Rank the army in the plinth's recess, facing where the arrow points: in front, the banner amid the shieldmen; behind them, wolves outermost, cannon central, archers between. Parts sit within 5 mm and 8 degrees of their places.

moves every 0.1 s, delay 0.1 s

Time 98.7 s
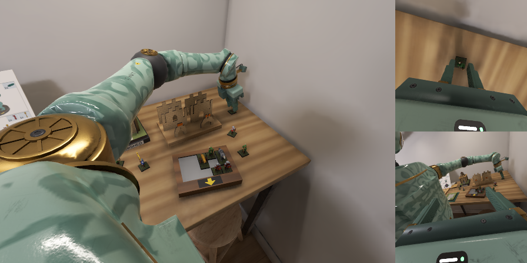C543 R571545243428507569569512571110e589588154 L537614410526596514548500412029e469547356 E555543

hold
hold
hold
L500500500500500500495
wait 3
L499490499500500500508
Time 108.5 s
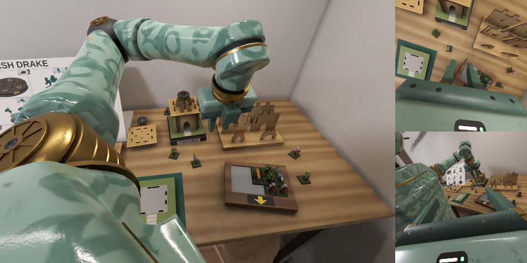C543 R572544244428507569569513571110e591583152 L512577336494596528597500523027e452531355 E554543

R500478500e501470494 L500477500e499484497
R501483501e499473494 L501483501e499486498
R501491501e498481495 Le500493499
R501498500e499492497
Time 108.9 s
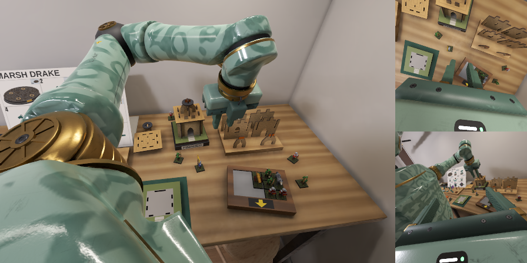C543 R575545246428507569569512571110e594580151 L515577339494596528597500523027e455534356 E555543

hold
hold
hold
hold
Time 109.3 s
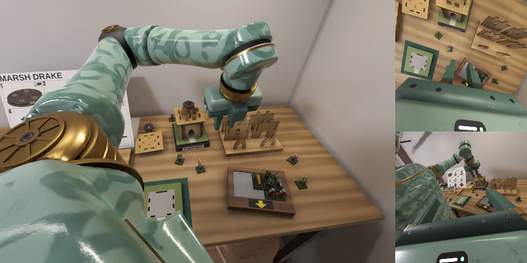C543 R576545246428507569569513571110e594581151 L515578339494596528597500523027e455535356 E554543

E489501
E468502
E449503
E446503
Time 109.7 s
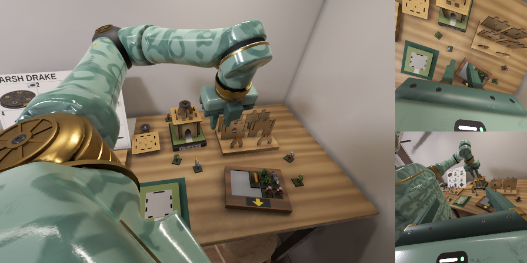C543 R574545252423507564564513576110e600581158 L508578340492596528595500530027e446534353 E550543

E462502
hold
hold
hold
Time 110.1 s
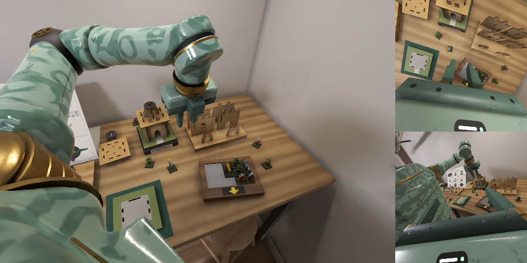C544 R570545264414507550551513585110e610581175 L490578340487596526589500545027e427534343 E541544

hold
hold
hold
L500488499
L500478499
